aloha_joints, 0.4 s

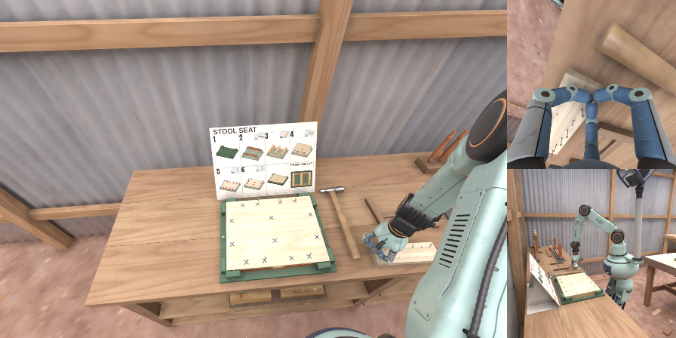R joints 37 44 120 14 13 -49, 316 -253 803, 0 0 -100, 100 -3 0, 7, tips 0 -11 133, 11 6 133, -10 6 133. Torso joints 313. Base. Head -5 48. Camera 48 203 1564, 67 -6 -74, -9 -100 0
[0.648, 0.770, 2.092, 0.239, 0.220, -0.851, 0.05, 0.000, -0.011, 0.133, 0.011, 0.006, 0.133, -0.010, 0.006, 0.133, 0.313, 0.000, 0.000, 0.000, -0.086, 0.839]

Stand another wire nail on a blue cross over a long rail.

[0.648, 0.769, 2.092, 0.239, 0.220, -0.851, 0.00, 0.000, -0.004, 0.131, 0.003, 0.002, 0.131, -0.002, 0.002, 0.131, 0.313, 0.000, 0.000, 0.000, -0.086, 0.839]
